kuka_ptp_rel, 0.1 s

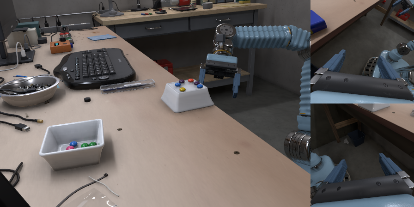R joints 2 -22 -15 103 30 77 93, 365 -286 846, 49 68 -54, 85 -50 14, 94. L joints -26 -10 -39 82 28 95 105, 392 295 873, 27 -76 -59, -91 -40 9, 94. Torso joints 171. Camera 789 437 1165, -27 -88 -39, -95 32 -6

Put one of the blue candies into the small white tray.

R: PTP_REL {A1 -0.13, A2 -0.01, A3 -0.35, A4 0.90, A5 0.05, A6 -0.67, A7 -0.66}
L: PTP_REL {A1 -0.39, A2 -0.31, A3 -0.32, A4 1.11, A5 -0.29, A6 -0.81, A7 -0.41}
SET_torso({t1 12.1})
